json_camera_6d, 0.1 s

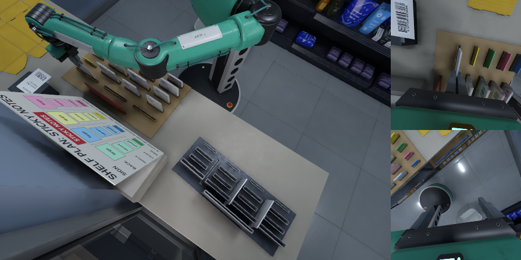R -378 -811 725, -7 32 94, -51 -83 24, 110. L -501 -287 785, -8 31 95, 56 -77 30, 3. Base. Camera 795, 8 -32 -94
{"right": {"position": [-0.378, -0.811, 0.725], "rotation": [-0.857, 0.463, -0.224, -0.509, -0.825, 0.243], "gripper": 0.110}, "left": {"position": [-0.501, -0.287, 0.785], "rotation": [-0.828, -0.549, 0.114, 0.555, -0.774, 0.304], "gripper": 0.003}, "base": [0.000, 0.000, 0.000]}

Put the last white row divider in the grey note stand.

{"right": {"position": [-0.378, -0.811, 0.725], "rotation": [-0.857, 0.463, -0.224, -0.509, -0.826, 0.243], "gripper": 0.110}, "left": {"position": [-0.468, -0.274, 0.763], "rotation": [-0.833, -0.541, 0.113, 0.548, -0.779, 0.304], "gripper": 0.000}, "base": [0.000, 0.000, 0.000]}
